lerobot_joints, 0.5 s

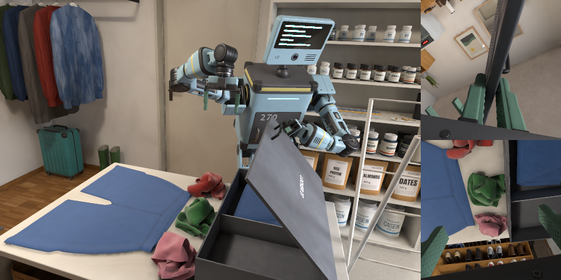R joints 148 64 -95 102 -82 106 -123, 470 -394 1211, 25 -10 -96, 34 94 -1, 110. L joints 73 13 -77 121 -32 -60 27, 462 -118 1104, 79 -58 17, 32 64 70, 14. Torso joints 445. Base. Camera 1503 -597 1467, -93 15 -35, 15 99 4
{"right_j1.pos": 147.9, "right_j2.pos": 64.1, "right_j3.pos": -94.5, "right_j4.pos": 101.9, "right_j5.pos": -82.2, "right_j6.pos": 105.8, "right_j7.pos": -123.5, "right_grip.pos": 100, "left_j1.pos": 72.9, "left_j2.pos": 12.8, "left_j3.pos": -77.1, "left_j4.pos": 121.4, "left_j5.pos": -32.5, "left_j6.pos": -60.0, "left_j7.pos": 26.7, "left_grip.pos": 13, "t1.pos": 444.5, "forward.pos": 0.0, "left.pos": 0.0, "turn_left.pos": 0.0}

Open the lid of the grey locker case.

{"right_j1.pos": 147.8, "right_j2.pos": 64.0, "right_j3.pos": -94.5, "right_j4.pos": 101.9, "right_j5.pos": -82.2, "right_j6.pos": 105.7, "right_j7.pos": -123.4, "right_grip.pos": 100, "left_j1.pos": 71.8, "left_j2.pos": 17.0, "left_j3.pos": -68.5, "left_j4.pos": 125.6, "left_j5.pos": -27.8, "left_j6.pos": -58.0, "left_j7.pos": 34.6, "left_grip.pos": 12, "t1.pos": 445.1, "forward.pos": 0.0, "left.pos": 0.0, "turn_left.pos": 0.0}
